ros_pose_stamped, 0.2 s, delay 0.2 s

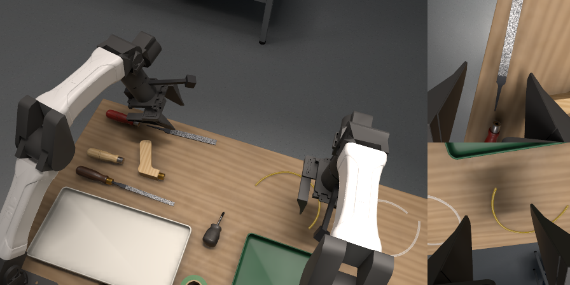R 397 -295 119, 2 4 -100, -7 100 4, 75. L 562 107 74, 8 -35 -93, -100 -7 -6, 75. Camera 22 -158 935, 49 15 -86, 33 -94 3
right_pose: {position: {x: 0.3973, y: -0.2945, z: 0.1185}, orientation: {x: -0.036, y: 0.999, z: 0.019, w: 0.010}}
right_gripper: {position: 0.0750}
left_pose: {position: {x: 0.5624, y: 0.1073, z: 0.0739}, orientation: {x: 0.715, y: -0.674, z: 0.153, w: 0.103}}
left_gripper: {position: 0.0750}

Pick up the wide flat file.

left_pose: {position: {x: 0.5631, y: 0.1070, z: 0.0681}, orientation: {x: 0.716, y: -0.673, z: 0.153, w: 0.103}}
left_gripper: {position: 0.0495}
